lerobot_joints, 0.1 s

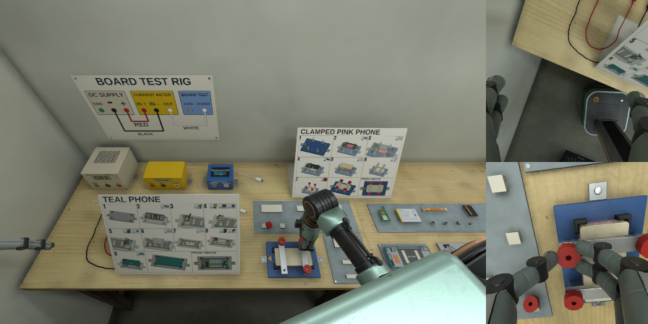R joints -13 19 104 19 -90 -153, 349 -329 60, 0 0 -100, -92 39 0, 17, tips 0 -18 145, 12 17 146, -12 16 146. L joints 11 49 113 52 -105 108, 466 408 309, 17 0 -98, 0 -100 0, 126, tips 0 75 145, 12 -74 147, -12 -74 147. Torso joints 879. Base. Head -20 49. Camera 126 -26 833, 61 -22 -76, -34 -94 0
{"right_j1.pos": -12.6, "right_j2.pos": 19.3, "right_j3.pos": 103.5, "right_j4.pos": 18.9, "right_j5.pos": -90.2, "right_j6.pos": -152.6, "right_grip.pos": 14, "right_thumb_x.pos": 0.0, "right_thumb_y.pos": -17.9, "right_thumb_z.pos": 145.2, "right_index_x.pos": 11.5, "right_index_y.pos": 17.0, "right_index_z.pos": 146.3, "right_middle_x.pos": -11.5, "right_middle_y.pos": 16.5, "right_middle_z.pos": 146.4, "left_j1.pos": 10.6, "left_j2.pos": 49.3, "left_j3.pos": 113.1, "left_j4.pos": 51.8, "left_j5.pos": -105.2, "left_j6.pos": 107.9, "left_grip.pos": 100, "left_thumb_x.pos": 0.0, "left_thumb_y.pos": 75.1, "left_thumb_z.pos": 145.4, "left_index_x.pos": 11.5, "left_index_y.pos": -74.1, "left_index_z.pos": 146.5, "left_middle_x.pos": -11.5, "left_middle_y.pos": -74.1, "left_middle_z.pos": 146.5, "t1.pos": 879.4, "forward.pos": 0.0, "left.pos": 0.0, "turn_left.pos": 0.0, "pan.pos": -19.9, "tilt.pos": 49.1}

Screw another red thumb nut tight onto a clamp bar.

{"right_j1.pos": -12.7, "right_j2.pos": 19.6, "right_j3.pos": 103.4, "right_j4.pos": 19.2, "right_j5.pos": -90.0, "right_j6.pos": -123.3, "right_grip.pos": 2, "right_thumb_x.pos": 0.0, "right_thumb_y.pos": -6.4, "right_thumb_z.pos": 140.1, "right_index_x.pos": 11.5, "right_index_y.pos": 8.2, "right_index_z.pos": 142.8, "right_middle_x.pos": -11.5, "right_middle_y.pos": 7.1, "right_middle_z.pos": 143.3, "left_j1.pos": 10.6, "left_j2.pos": 49.3, "left_j3.pos": 113.1, "left_j4.pos": 51.8, "left_j5.pos": -105.2, "left_j6.pos": 107.9, "left_grip.pos": 100, "left_thumb_x.pos": 0.0, "left_thumb_y.pos": 75.2, "left_thumb_z.pos": 145.4, "left_index_x.pos": 11.5, "left_index_y.pos": -74.1, "left_index_z.pos": 146.5, "left_middle_x.pos": -11.5, "left_middle_y.pos": -74.1, "left_middle_z.pos": 146.5, "t1.pos": 879.4, "forward.pos": 0.0, "left.pos": -0.1, "turn_left.pos": 0.0, "pan.pos": -19.8, "tilt.pos": 49.1}
